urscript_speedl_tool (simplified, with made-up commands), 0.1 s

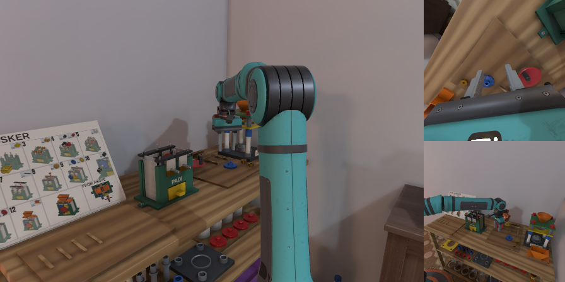R 61 331 1141, 0 100 0, -96 0 -28, 46. Base. Camera 464, 0 26 97, 100 0 0

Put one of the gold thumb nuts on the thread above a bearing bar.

speedl(in_tool([-0.078, -0.195, 0.093, -0.03, 0.02, -0.68]), a=5)
rq_move(147)
set_base([0.000, 0.000, 0.00])
